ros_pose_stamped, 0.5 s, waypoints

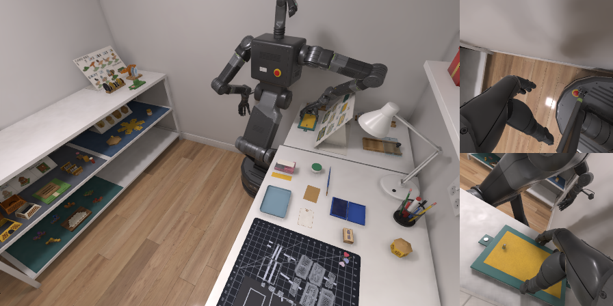R 98 -234 788, -16 -5 -99, -23 97 -2, 93, tips 16 -7 124, 24 101 125, 7 101 125, -10 40 65, -22 39 59. L 69 298 656, -29 -45 -85, -34 -78 53, 96, tips 15 12 123, 21 -106 124, 4 -106 125, -13 -107 122, -28 -104 102. Base. Camera -1271 -694 1710, 55 50 -67, 63 -77 -6
right_pose: {position: {x: 0.0982, y: -0.2335, z: 0.7884}, orientation: {x: 0.117, y: -0.990, z: 0.018, w: 0.082}}
right_gripper: {position: 0.0925}
right_thumb: {thumb_x: 0.0157, thumb_y: -0.0067, thumb_z: 0.1242}
right_index: {index_x: 0.0241, index_y: 0.1010, index_z: 0.1250}
right_middle: {middle_x: 0.0068, middle_y: 0.1007, middle_z: 0.1245}
right_ring: {ring_x: -0.0100, ring_y: 0.0403, ring_z: 0.0653}
right_little: {little_x: -0.0216, little_y: 0.0392, little_z: 0.0591}
left_pose: {position: {x: 0.0685, y: 0.2982, z: 0.6563}, orientation: {x: 0.938, y: -0.208, z: -0.098, w: 0.260}}
left_gripper: {position: 0.0960}
left_thumb: {thumb_x: 0.0151, thumb_y: 0.0120, thumb_z: 0.1231}
left_index: {index_x: 0.0211, index_y: -0.1056, index_z: 0.1242}
left_middle: {middle_x: 0.0040, middle_y: -0.1062, middle_z: 0.1253}
left_ring: {ring_x: -0.0125, ring_y: -0.1069, ring_z: 0.1215}
left_little: {little_x: -0.0281, little_y: -0.1044, little_z: 0.1022}
base: {forward: 0.0000, left: 0.0000, turn_left: 0.000}

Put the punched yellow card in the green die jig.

right_pose: {position: {x: 0.0982, y: -0.2338, z: 0.8042}, orientation: {x: 0.117, y: -0.990, z: 0.020, w: 0.083}}
right_gripper: {position: 0.0938}
right_thumb: {thumb_x: 0.0147, thumb_y: -0.0071, thumb_z: 0.1243}
right_index: {index_x: 0.0241, index_y: 0.1000, index_z: 0.1250}
right_middle: {middle_x: 0.0056, middle_y: 0.1019, middle_z: 0.1255}
right_ring: {ring_x: -0.0100, ring_y: 0.0402, ring_z: 0.0662}
right_little: {little_x: -0.0215, little_y: 0.0393, little_z: 0.0596}
left_pose: {position: {x: 0.0686, y: 0.2983, z: 0.6562}, orientation: {x: 0.938, y: -0.208, z: -0.099, w: 0.260}}
base: {forward: 0.0001, left: -0.0001, turn_left: 0.000}
